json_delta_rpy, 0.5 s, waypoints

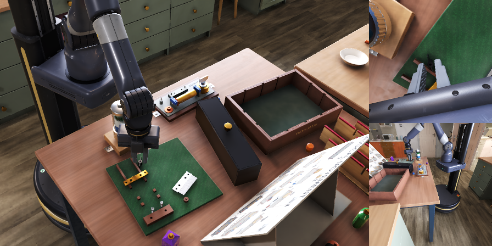R 466 -250 878, 0 1 -100, 88 47 0, 19. Base. Camera 885 -810 1745, -31 62 -72, 87 50 5

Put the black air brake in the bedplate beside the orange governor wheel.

{"arm": {"position": {"x": 0.3, "y": 0.7, "z": -8.5}}, "base": {"forward": -0.2, "left": -0.1, "turn_left": 0.0}}
